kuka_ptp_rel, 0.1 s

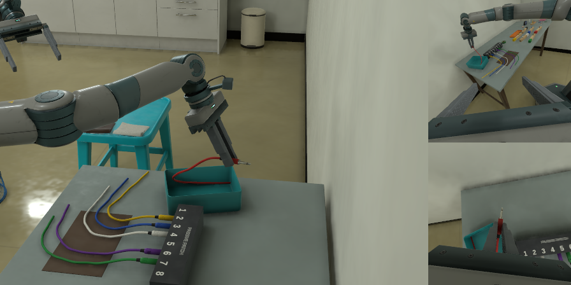R joints 98 45 -93 47 -108 81 72, 804 -624 174, 26 -33 -91, -92 -37 -13, 12. L joints 72 29 -37 88 -70 89 -44, 638 61 305, -10 -83 -54, -98 17 -9, 128. Torso joints 621. Camera -52 -1478 830, 61 65 -45, 73 -68 1

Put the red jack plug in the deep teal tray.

R: PTP_REL {A1 -0.70, A2 0.41, A3 0.34, A4 0.17, A5 0.44, A6 -1.74, A7 -3.51}
R: GRIP(0.3)
